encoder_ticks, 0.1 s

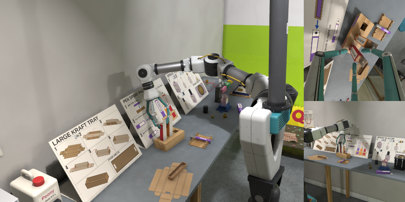R joints 107 21 -110 58 -63 99 34, 597 -92 936, -32 -1 -95, -95 1 32, 55, tips 0 -33 199, 29 17 200, -30 18 200. Torso joints 285. Base. Camera -246 899 1621, 62 -68 -39, -76 -65 -5
3264,2292,801,2712,1334,3173,2440,55,0,-33,199,29,17,200,-30,18,200,285,0,0,2048

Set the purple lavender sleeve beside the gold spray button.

3284,2290,808,2703,1342,3197,2438,54,0,-33,200,29,17,200,-30,17,199,285,0,0,2048
